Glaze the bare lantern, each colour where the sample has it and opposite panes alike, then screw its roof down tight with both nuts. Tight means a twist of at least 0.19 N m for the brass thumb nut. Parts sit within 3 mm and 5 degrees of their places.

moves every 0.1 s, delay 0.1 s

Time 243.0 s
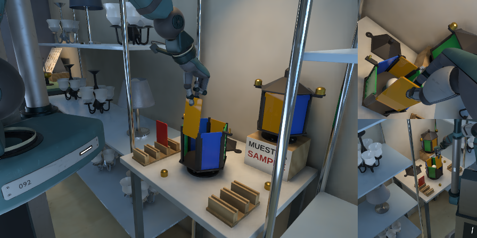C519 R512540419492600498583507556000t516540625i517553626m506545563e437434358

R493512494t503509497i500492497
R494522494t503508497i500493497
R497529497t503507498m500500501
R499535499t503507498i501494498m500500502
R500537500i501495498m500500502
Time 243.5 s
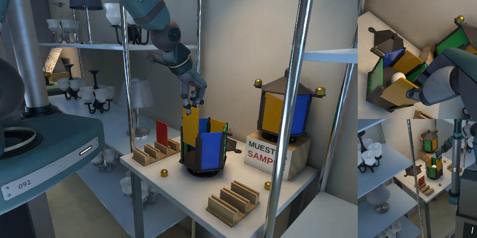C519 R509549417492600498583507556000t515540625i516553626m506545563e440435360

R500533499m500500502
R500526499t502506498m500499502
R500519500i500495499
R500514500m500500501
R500507500m500500501
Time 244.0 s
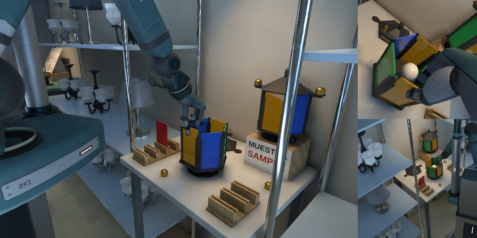C519 R509565417492600498583507556000t515539625i516553626m506544566e449440368

hold
hold
R500500500t502505499i501497499
R500499500t500502500i500499500
R500499500t500499500i500501500
R500497500t500497500i499503500
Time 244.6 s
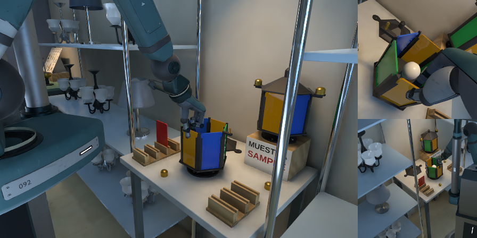C519 R509566417492600498583507556000t515538625i517553626m506544567e450440368

R500488500t500495500i499505500
R501478502t500484499i498520500m500500503
R507473513500498500500t500483499i499520499m500500502
R515476526499497500500i500514499m500500502
R523487540499495501500m500500502
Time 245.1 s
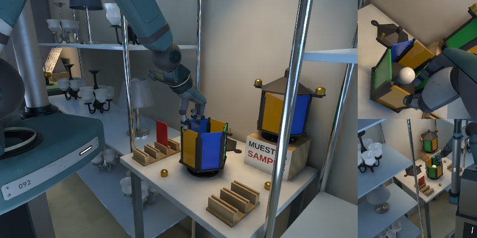C519 R511558419493600498582507557017t515525625i515569626m506544569e446438366

R528498550499494501500i500501500m500500504
R529503555499494500500m500500504
R529504555499494500500
R529504555499495500500
R529505554500495500500
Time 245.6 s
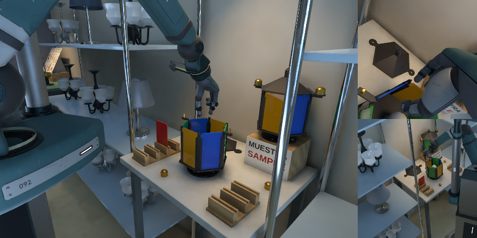C519 R525556445491599495576510564026t515519624i515575625m506544574e457448379

R529505555500496500500
R529506554500496500500
R527515550500496499500
R523527543500497499500
R514539526500498499500
